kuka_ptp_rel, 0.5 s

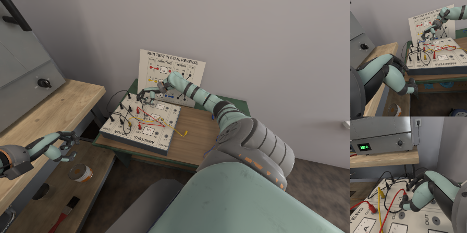R joints 25 56 -10 85 132 -73 15, 508 -285 151, -23 75 -62, 95 32 3, 12, tips 14 22 91, 14 57 92, 6 37 62. L joints 48 39 -32 125 87 -91 76, 417 19 225, -25 -40 -88, -85 53 0, 11, tips 14 -22 90, 14 -57 92, 6 -36 62. Torso joints 217. Base. Head -46 46. Camera 130 -59 608, 36 -50 -79, -71 -69 11

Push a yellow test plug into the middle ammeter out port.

R: PTP_REL {A1 -29.95, A2 18.32, A3 16.72, A4 31.57, A5 -20.15, A6 11.86, A7 4.97}
R: GRIP(12.5)
L: PTP_REL {A1 0.05, A2 -0.03, A3 0.04, A4 -0.23, A5 0.09, A6 0.05, A7 -0.18}
L: GRIP(11.3)
